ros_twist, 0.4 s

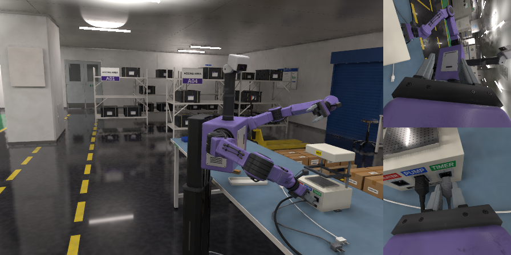R 491 -24 62, 59 51 -62, 65 -76 0, 26. L 473 207 453, -46 -84 -28, -53 0 85, 58. Base. Camera 436 -1428 643, -38 91 -18, 92 39 2

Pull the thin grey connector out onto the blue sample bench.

right_twist: {linear: {x: -0.002, y: -0.004, z: 0.002}, angular: {x: 0.00, y: 0.00, z: 0.00}}
right_gripper: {position: 0.000}
left_twist: {linear: {x: 0.000, y: 0.000, z: 0.000}, angular: {x: 0.00, y: 0.00, z: 0.00}}
left_gripper: {position: 0.058}
cmd_vel: {linear: {x: 0.000, y: 0.000}, angular: {z: 0.002}}
